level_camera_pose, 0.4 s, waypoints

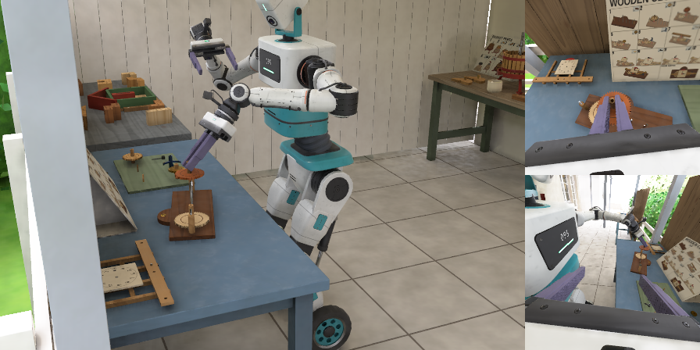R -173 449 2285, 33 41 -85, -94 5 -34, 128. L -224 613 1673, -60 71 -36, -51 0 86, 13. Base. Camera 784, 0 36 93, 100 1 0
R457612821533541415406505466128 L444653668440571464449500586013 B500500500

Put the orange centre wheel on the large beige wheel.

L444655668440571464449500586000
